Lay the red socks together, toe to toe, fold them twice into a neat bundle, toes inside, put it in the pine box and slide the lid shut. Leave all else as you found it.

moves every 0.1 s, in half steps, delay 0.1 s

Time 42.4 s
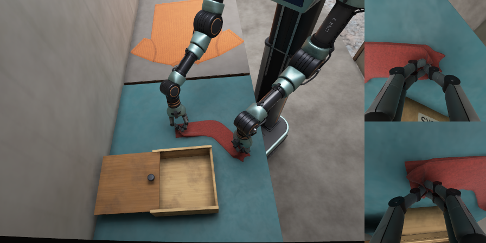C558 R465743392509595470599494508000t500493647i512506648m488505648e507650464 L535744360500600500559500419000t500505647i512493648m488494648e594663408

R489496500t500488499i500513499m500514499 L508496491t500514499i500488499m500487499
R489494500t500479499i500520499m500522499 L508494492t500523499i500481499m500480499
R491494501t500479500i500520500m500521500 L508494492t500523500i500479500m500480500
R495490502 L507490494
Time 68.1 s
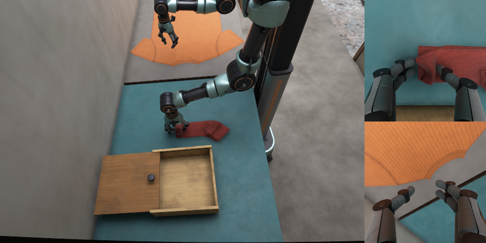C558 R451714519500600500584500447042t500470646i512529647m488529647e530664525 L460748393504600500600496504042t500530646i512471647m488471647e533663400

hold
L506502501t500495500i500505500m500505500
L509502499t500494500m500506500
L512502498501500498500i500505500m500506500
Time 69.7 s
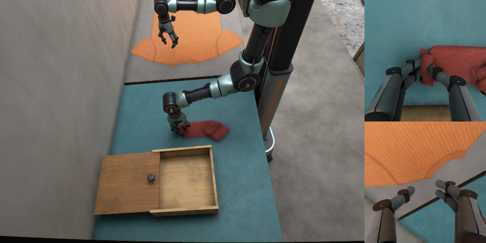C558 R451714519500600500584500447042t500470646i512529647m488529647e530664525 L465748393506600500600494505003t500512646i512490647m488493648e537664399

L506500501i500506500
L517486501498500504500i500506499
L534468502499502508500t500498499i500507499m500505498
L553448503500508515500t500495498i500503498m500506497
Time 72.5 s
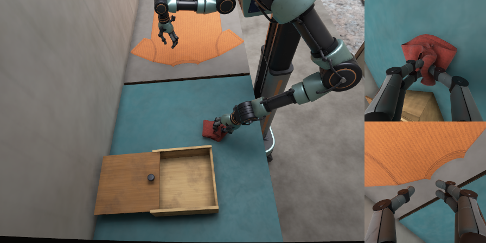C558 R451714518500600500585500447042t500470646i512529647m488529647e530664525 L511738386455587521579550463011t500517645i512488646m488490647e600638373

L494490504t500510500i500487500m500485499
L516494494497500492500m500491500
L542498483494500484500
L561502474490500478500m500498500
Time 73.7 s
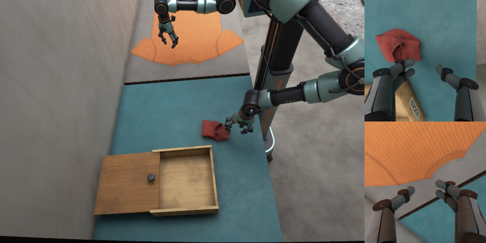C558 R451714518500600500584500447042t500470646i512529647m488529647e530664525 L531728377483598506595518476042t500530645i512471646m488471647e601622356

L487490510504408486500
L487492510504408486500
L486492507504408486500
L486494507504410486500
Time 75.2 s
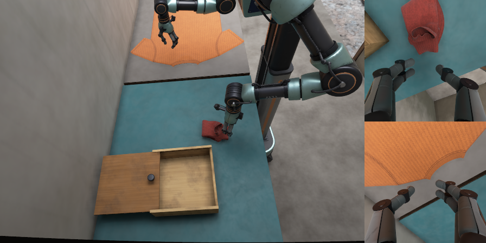C558 R451714518500600500584500447042t500470646i512529647m488529647e530664525 L525726380501600500554500584042t500530645i512471646m488471647e597637367

hold
hold
L482502512t500492500i500508500m500508500
L461508525t500489500i500512500m500512500
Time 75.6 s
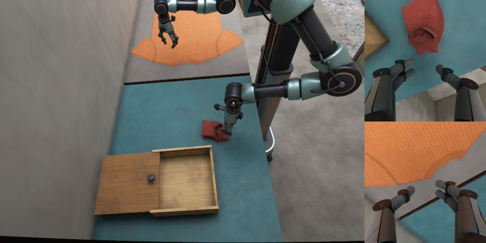C558 R451714518500600500584500447042t500470646i512529647m488529647e530664525 L525726380501600500554500584042t500530645i512471646m488471647e597637367

L433514541499500502500t500494500i500504500m500504500
L415518551t500496499i500503499m500503499
L414528553497500501500t500497500i500503500m500503500
L429538544497500501500t500498500i500502500m500502500
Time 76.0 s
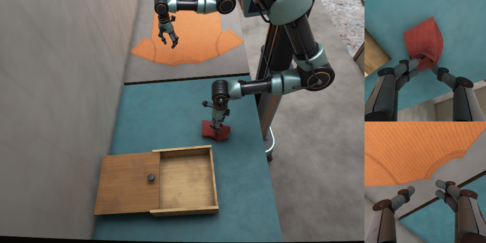C558 R451714518500600500584500447042t500470646i512529647m488529647e530664525 L510729388500600500554500584025t500521645i512479646m488479646e590651384

L461548525495500502500t500496499i500503499m500504499
L491550505494500504500t500498500i500502500m500502500
L523538488
L538522477t500497499i500503499m500503499
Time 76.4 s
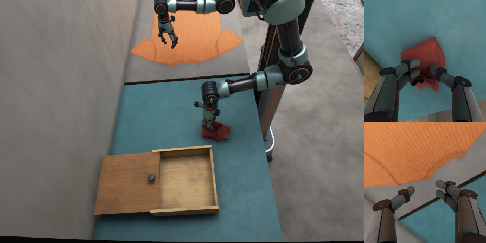C558 R451715519500600500585500447042t500470646i512529647m488529647e530664525 L503739392499600496554504584018t500518645i512482646m488482646e580658399

L544508473t500500501i500500501m500501500
L547500472t500497500i500502500m500502500
L547498472t500497499i500502499m500502499
L549498471t500496499i500503499m500503500
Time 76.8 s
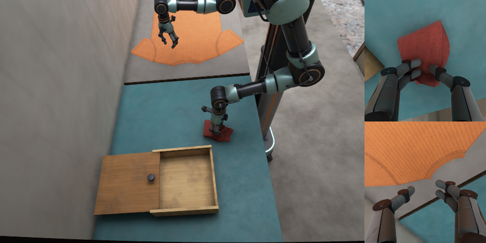C558 R451714518500600500584500447042t500470646i512529647m488529647e530664525 L512741387498600496554504584015t500516645i512484646m488484646e586654393

L549496471t500498500m500502500
L549488471t500501501i500500501m500500501
L535458478502500501500
L521430487503500499500t500501500
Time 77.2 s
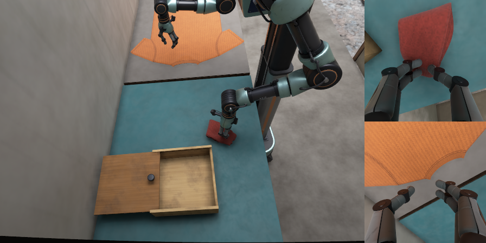C558 R451714518500600500584500447042t500470646i512529647m488529647e530664525 L522739381498600496554504584011t500514645i512485646m488486646e594647383

L509428493503500497500t500504501i500498501m500498501
L505444498503500497500i500498500m500498500
L502468501m500498500
Lt500501500
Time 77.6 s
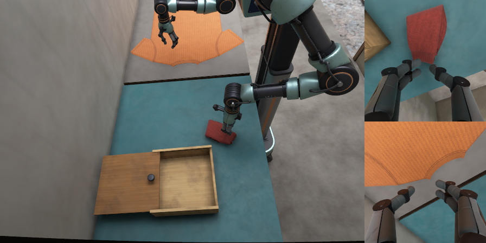C558 R451714518500600500584500447042t500470646i512529647m488529647e530664525 L524726379499600499554502584016t500517646i512484647m488484647e597639369

hold
Lt500502500i500499500m500498500
L498500504t500510500i500490500m500490500
L491504507t500518500i500482500m500482500
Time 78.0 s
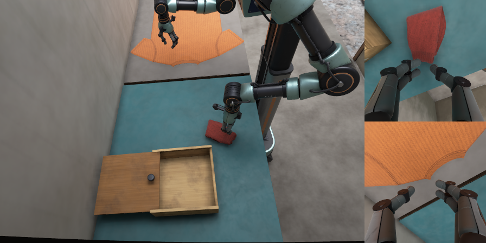C558 R451714519500600500584500447042t500470646i512529647m488529647e530664525 L524726380500600499554501584019t500519646i512483646m488482647e597638368

L482508512500502500500t500524500i500476500m500476500
L473512517500504500500t500526500i500473500m500473500
L469518522500504500500t500526500i500472500m500472500
L463520525500504500500t500525500i500474500m500477500
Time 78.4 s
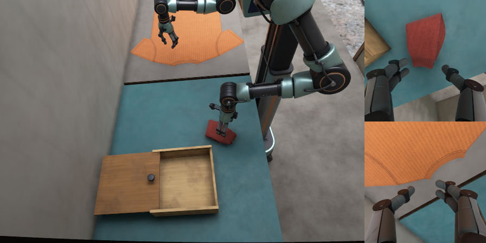C558 R451714518500600500584500447042t500470646i512529647m488529647e530664525 L519728382500600499555501583075t500547646i512455647m488455647e595643374

L464526524503504499500t500522500i500477500m500477500
L467532521502504501500m500485499
L476536516500504500500i500492499m500491499
L486534512t500505499
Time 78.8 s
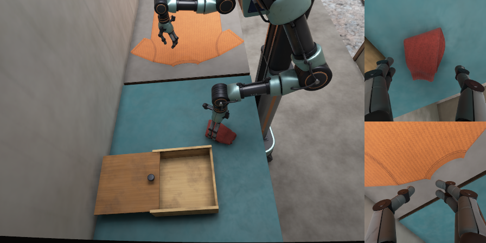C558 R451714519500600500584500447042t500470646i512529647m488529647e530664525 L512734387500600500557500582126t500572646i512427647m488428647e589651385

L496530505t500502499
L499528502
L500526500499500502500
L502526501
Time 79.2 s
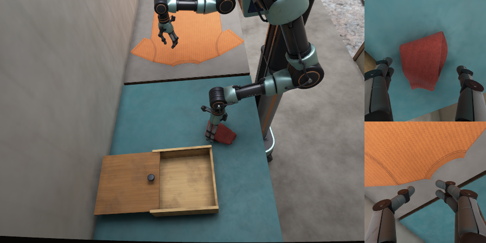C558 R451714519500600500584500447042t500470646i512529647m488529647e530664525 L510741388500600500558500581126t500575645i512426647m488426647e585655390

L504524502
L502524501
L502522501
L500518500
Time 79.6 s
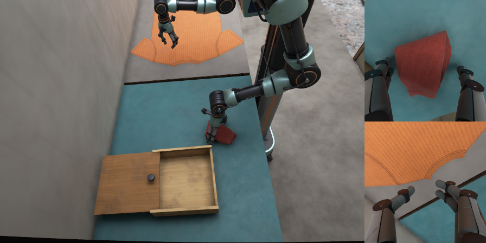C558 R451714519500600500584500447042t500470646i512529647m488529647e530664525 L511746388500600500558500582126t500575645i512426646m488426647e584656392

L500510500
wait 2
Lt500498500i500502500m500502500
Lt500489500i500510500m500510500
Lt500488500i500512500m500512500
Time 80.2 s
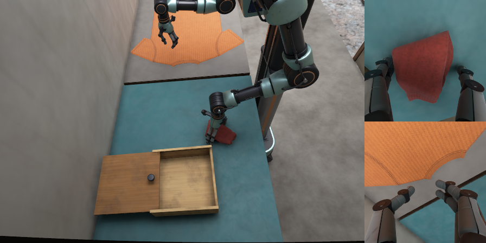C558 R451714519500600500584500447042t500470646i512529647m488529647e530664525 L510748388500600500558501582126t500574645i512426647m488427647e583656392

Lt500489500i500511500m500511500
Lt500492500i500511500m500511500
Lt500494500i500511500m500511500
Lt500495500i500511500m500511500
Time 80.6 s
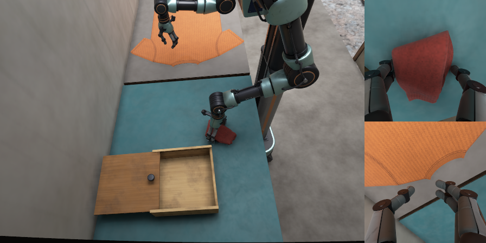C558 R451714519500600500584500447042t500470646i512529647m488529647e530664525 L510748388500600500558501582102t500560646i512441647m488441647e583656392

Lt500494500i500511500m500511500
Lt500493500i500511500m500511500
Lt500492500i500512500m500511500
Lt500491500i500512500m500512500
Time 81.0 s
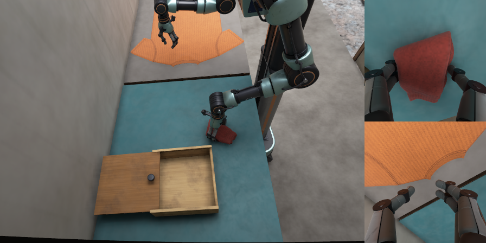C558 R451714519500600500584500447042t500470646i512529647m488529647e530664525 L510748388500600500558501582081t500553646i512455647m488455647e583656392

Lt500491500i500512500m500512500
Lt500491500i500511500m500511500
Lt500491500i500505500m500505500
Lt500489500i500504500m500505500
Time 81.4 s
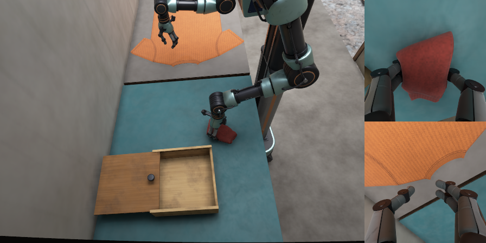C558 R451714519500600500584500447042t500470646i512529647m488529647e530664525 L510748388500600499558501582058t500543646i512468647m488467647e583656392

Lt500492500i500501500m500501500
Lt500497499i500506499m500505499
Lt500495498i500509498m500509498
Lt500493498i500511498m500511498
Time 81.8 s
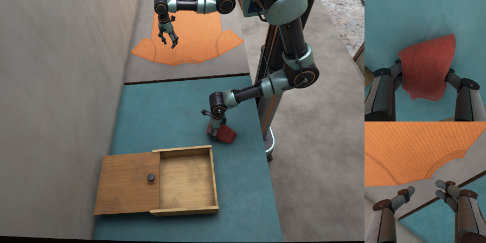C558 R451714519500600500584500447042t500470646i512529647m488529647e530664525 L510748388500600499558501582046t500534646i512471647m488470647e583656393

L502482501t500493499
L503458499i500505499m500506499
L500428496i500503500m500503500
L494404489t500500501
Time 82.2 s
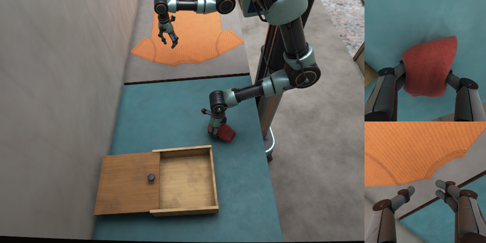C558 R451714519500600500584500447042t500470646i512529647m488529647e530664525 L511744388500600499558501582029t500527644i512481645m488480645e584655392

L492386483i500501501m500501501
L488378477t500501501i500500501
L490396478501500498500
L492420483
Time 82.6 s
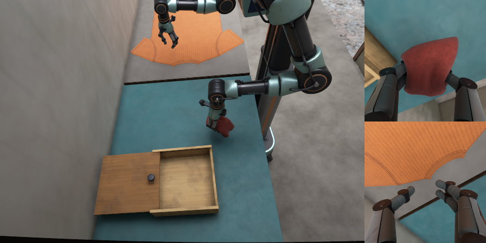C558 R451714519500600500584500447042t500470646i512529647m488529647e530664525 L509723385499600499558501582029t500528645i512482646m488481646e587651379

L495454491i500501500
L499482497
hold
hold
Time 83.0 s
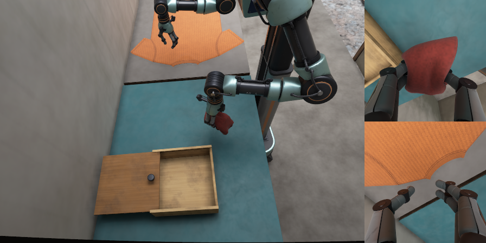C558 R451714518500600500584500447042t500470646i512529647m488529647e530664525 L507712382500600500558500582029t500528645i512482646m488481646e585647368

hold
hold
hold
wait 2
L489498480
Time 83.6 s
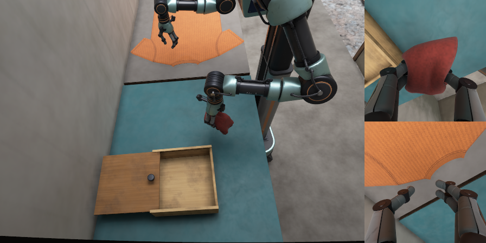C558 R451714518500600500584500447042t500470646i512529647m488529647e530664525 L507712382500600500558500582029t500528645i512483646m488481646e585647368

L476496455
L457496423
L444496402
L433496387
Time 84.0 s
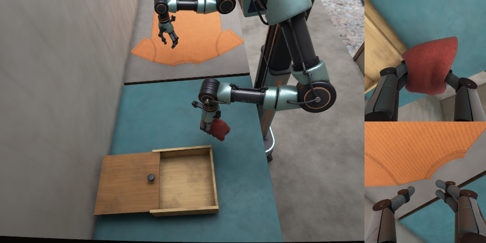C558 R451714519500600500584500447042t500470646i512529647m488529647e530664525 L501712371500600499558500581029t500528645i512483646m488481646e579642357

L431494386
L432492384
L433494387
L436502390
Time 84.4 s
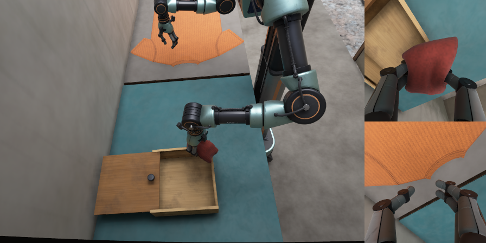C558 R451714518500600500585500447042t500470646i512529647m488529647e530664525 L486711347500600500558500582029t500528645i512483646m488481646e565634342

L439516398
L453544421
L471568451
L488582477
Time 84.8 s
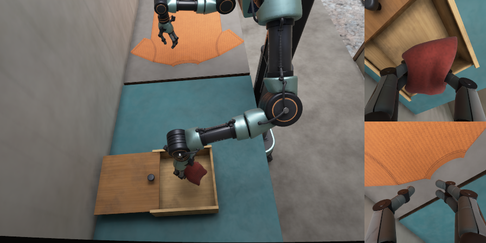C558 R451714518500600500585500447042t500470646i512529647m488529647e530664525 L474717328500600501558499582029t500528645i512483646m488481646e551639344

L496582494
L500582500
L500578500
L502568501
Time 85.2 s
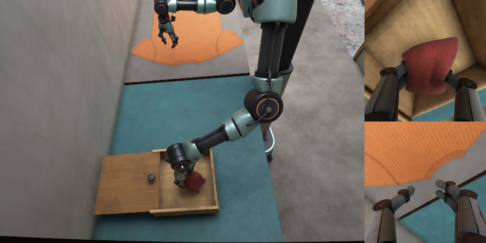C558 R451714518500600500584500447042t500470646i512529647m488529647e530664525 L473734325500600500558500582029t500528645i512483646m488481646e542647353

L502556501
L502530501
L501510503
hold
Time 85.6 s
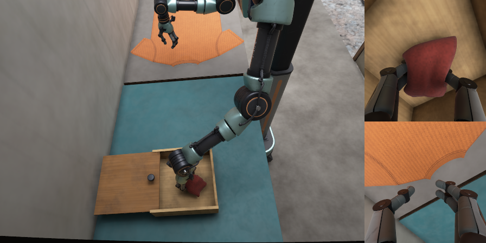C558 R451714518500600500584500447042t500470646i512529647m488529647e530664525 L473744325500600500558500582029t500528645i512483646m488481646e535650358

hold
hold
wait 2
L503496503
hold
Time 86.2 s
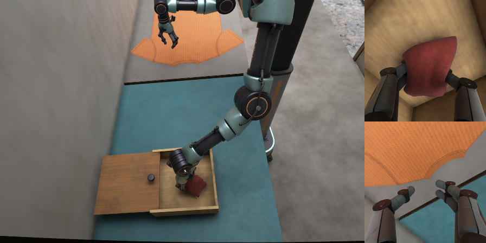C558 R451714518500600500584500447042t500470646i512529647m488529647e530664525 L473744325500600500558500582029t500528645i512483646m488481646e535650359

hold
hold
Lt500501500i500499501m500499501
L502496501t500510503i500487504m500488504
L502494501t500530503i500464504m500465504
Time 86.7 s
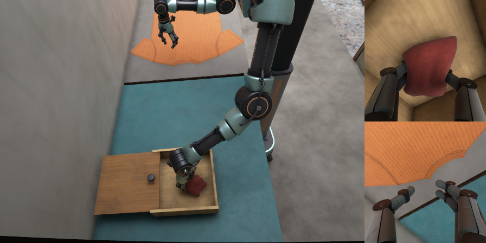C558 R451714518500600500584500447042t500470646i512529647m488529647e530664525 L473744325500600500558500582031t500529646i512482647m488480647e536650359

L502494501t500537501i500455501m500455500
L502494501t500530498i500462497m500463497
L501494503t500518496i500477495m500477495
L501490503t500510497
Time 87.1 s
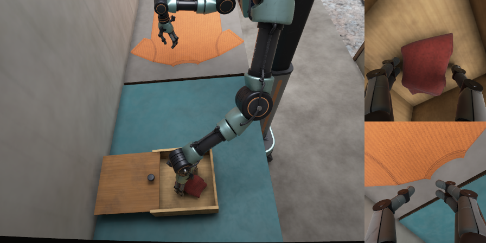C558 R451714518500600500584500447042t500470646i512529647m488529647e530664525 L473743325500600500558500582114t500567648i512436649m488436649e536650358

L502486501
L502470501m500498500
L502450501t500499500
L502424501t500499500
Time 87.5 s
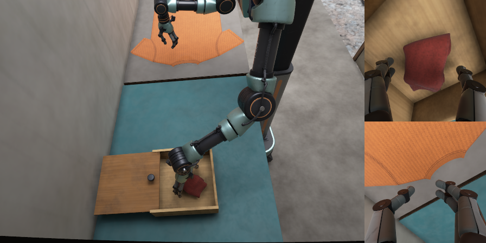C558 R451714518500600500584500447042t500470646i512529647m488529647e530664525 L473739325500600500558500582126t500574645i512429647m488428646e538649357

L502406501
L503400503
L501402503
L501418503
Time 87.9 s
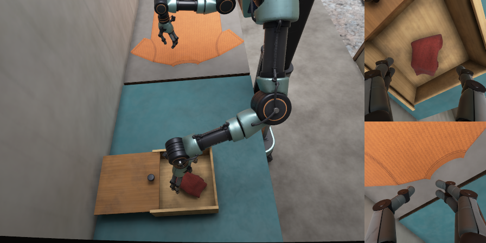C558 R451714518500600500585500447042t500470646i512529647m488529647e530664525 L473721325500600499558501582126t500573645i512429646m488428647e546644349

L502442501
L502468501
hold
hold
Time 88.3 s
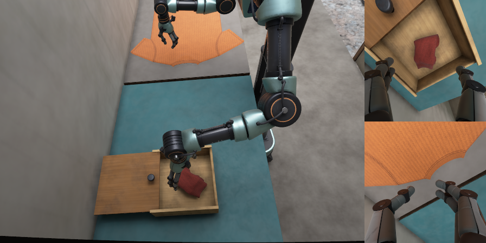C558 R451714518500600500584500447042t500470646i512529647m488529647e530664525 L473711325500600500558500582126t500573645i512429646m488428647e549637342

hold
L488496502500510500500t500491500i500509500m500508500
L473496502500522500500t500487500i500512500m500511500
L454496500500538500500t500489500i500512500m500511499
L440496498500550500500t500492500i500512500m500510499
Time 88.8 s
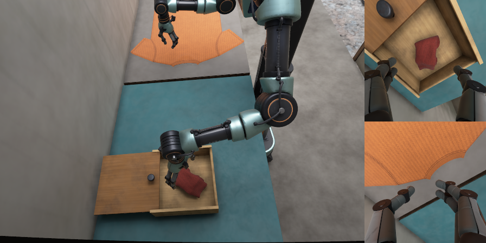C558 R451714518500600500584500447042t500470646i512529647m488529647e530664525 L470710325500600500564500577111t500565646i512437647m488436647e546639344

L428496500500556500500t500495500i500512500m500511500
L426496501500560500500t500495500i500512500m500512500
L424494500499562502500t500494500i500512500m500512500
L425494498497562501500t500493500i500505500m500511500
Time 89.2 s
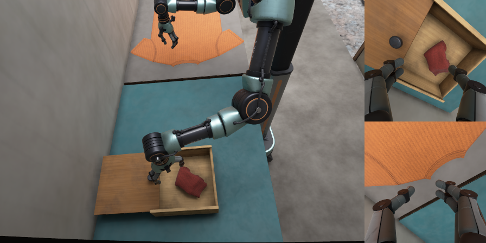C558 R451714518500600500585500447042t500470646i512529647m488529647e530664525 L456710324500600501588499548089t500556646i512451647m488449647e530643351

L435502498497558501500t500492500i500505500m500505500
L447512501499550502500t500491500m500504500
L467532501500530500500t500499500i500501500m500501500
L484548502t500499500i500504500m500505500
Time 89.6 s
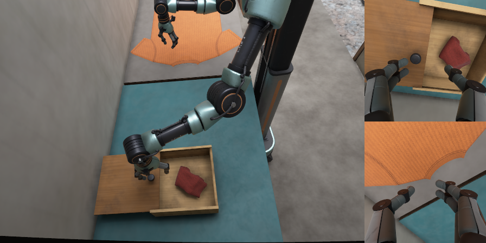C558 R451714518500600500585500447042t500470646i512529647m488529647e530664525 L442712324500600501600500508072t500547646i512458647m488458647e513640358

L495552502497502501500t500499500i500501500m500501500
L499542502t500496500
L502522501t500496500
Lt500499500i500501500m500501500
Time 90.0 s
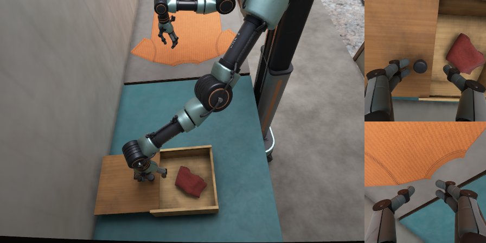C558 R451714518500600500584500447042t500470646i512529647m488529647e530664525 L439722324500600500600500503068t500545646i512460647m488461647e505637362

Lt500496500i500504500m500503500
Lt500498500i500501500m500501500
Li500499500m500499500
hold
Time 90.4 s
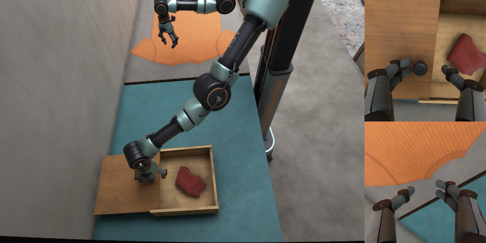C558 R451714518500600500584500447042t500470646i512529647m488529647e530664525 L439723324500600500600500503062t500541646i512462647m488462647e504637362

L512496503
L530496506
L556498507
L580498506
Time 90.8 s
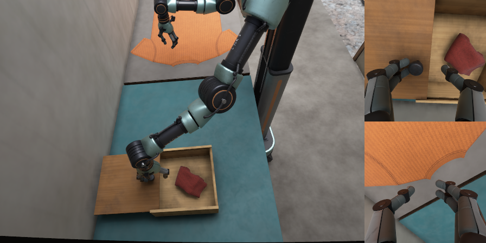C558 R451715518500600500585500447042t500470646i512529647m488529647e530664525 L442723324500600500600500503064t500541646i512460647m488459647e508640361

L597498507
L603498507
L604498506
L604498506m500502500
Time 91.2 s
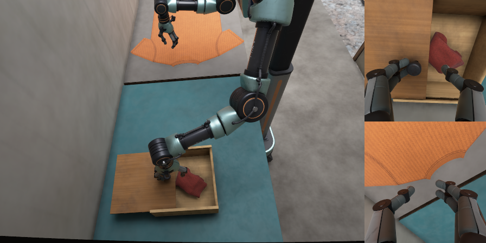C558 R451714518500600500584500447042t500470646i512529647m488529647e530664525 L462723325500600499600500503065t500541646i512460647m488459647e531646355

L603498507
L604498506m500503500
L606498506
L600498506
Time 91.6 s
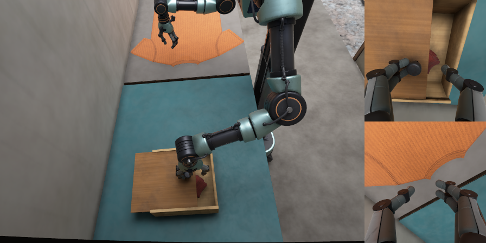C558 R451714518500600500584500447042t500470646i512529647m488529647e530664525 L483723326500600499600500503065t500541646i512460647m488459647e554639345

L586498507m500503500
L563498505
L537498505m500503500
L518498503
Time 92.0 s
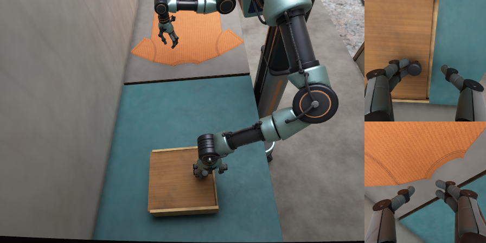C558 R451714518500600500584500447042t500470646i512529647m488529647e530664525 L499723326500600499600500504065t500541646i512460647m488459647e567625336

hold
hold
hold
hold
L506498501
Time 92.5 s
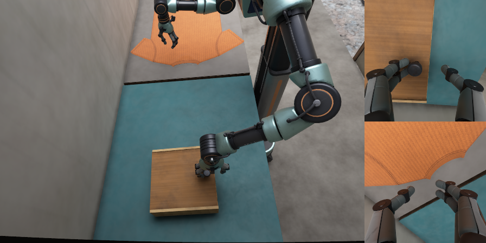C558 R451714518500600500584500447042t500470646i512529647m488529647e530664525 L500723327500600500600500504065t500541646i512460647m488460647e567622335

Lm500503499
L506498502
L506496502
L508496501m500503500
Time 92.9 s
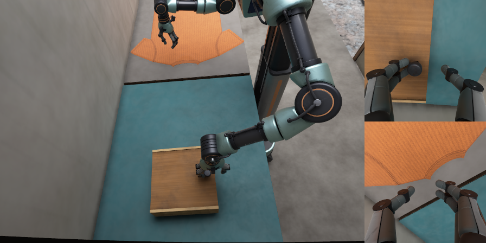C558 R451714518500600500584500447042t500470646i512529647m488529647e530664525 L500723327500600500600500503065t500541646i512460647m488460646e568622335

hold
L509498504m500504500
L509498504
L501498503m500505500
